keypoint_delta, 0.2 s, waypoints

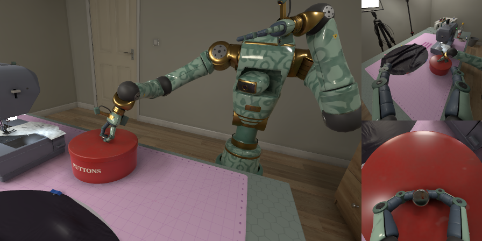R -220 281 512, -40 86 -31, -62 0 79, 9, tips 0 -11 83, 0 8 84. L 157 -46 450, -92 30 -25, -23 11 97, 83, tips 0 50 96, 0 -49 97. Camera 369, 3 35 94, 100 -8 0

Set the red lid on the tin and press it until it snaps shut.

R500509500495501507506501493t500504499i500492497 L500500500
